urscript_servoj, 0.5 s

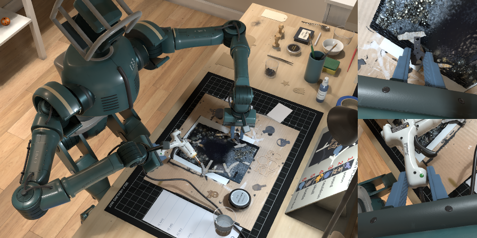R joints 80 56 -74 125 -68 61 2, 345 -63 136, -9 69 -72, 87 -30 -40, 32. L joints 94 49 -97 102 -88 87 -3, 462 229 50, -1 2 -100, -82 -57 0, 22. Torso joints 251. Base. Camera 999 -739 1345, -43 51 -74, 77 64 0
servoj([1.3919, 0.9765, -1.2947, 2.1888, -1.1837, 1.0650, 0.0276]) # right
rq_move(181) # right
servoj([1.6433, 0.8631, -1.6916, 1.7887, -1.5443, 1.5121, -0.0483]) # left
rq_move(203) # left
set_torso([0.251])
set_base([0.000, 0.000, 0.0000])

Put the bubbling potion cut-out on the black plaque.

servoj([1.3906, 0.9779, -1.2936, 2.1900, -1.1829, 1.0619, 0.0256]) # right
rq_move(255) # right
servoj([1.6105, 0.5440, -1.6660, 1.6253, -1.5483, 1.5087, 0.2427]) # left
rq_move(217) # left
set_base([0.000, 0.000, 0.0002])
